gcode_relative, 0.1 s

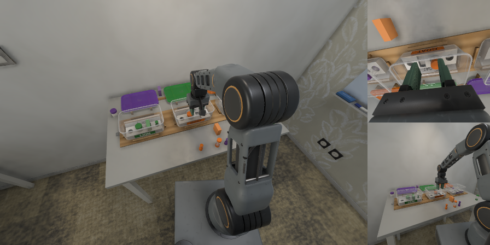R 494 82 124, 1 0 -100, -27 96 0, 39. Base. Head -2 52. Camera 15 164 642, 61 -2 -79, -3 -100 0

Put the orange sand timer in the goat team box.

G91 G1 X-17.0 Y-13.3 Z-3.9 A0.0 B0.0 C0.0 S38.8
